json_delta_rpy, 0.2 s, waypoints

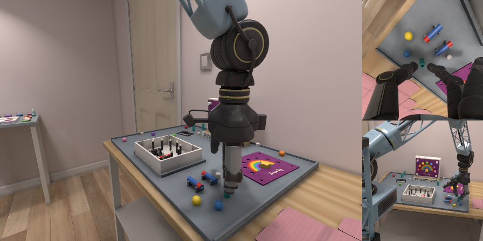R 763 -263 64, 3 5 -100, 54 84 6, 23, tips 0 -24 176, 30 123 158, 0 22 178, -30 123 158. Camera 521 -548 280, 39 90 -22, 92 -40 -1

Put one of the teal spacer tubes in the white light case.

{"arm": {"position": {"x": 0.0, "y": -0.1, "z": -5.4}, "thumb": {"thumb_x": 0.0, "thumb_y": 0.0, "thumb_z": -0.2}, "index": {"index_x": 0.0, "index_y": 2.6, "index_z": -2.6}, "middle": {"middle_x": 0.0, "middle_y": 0.4, "middle_z": 0.1}, "ring": {"ring_x": 0.0, "ring_y": 2.6, "ring_z": -2.6}}}
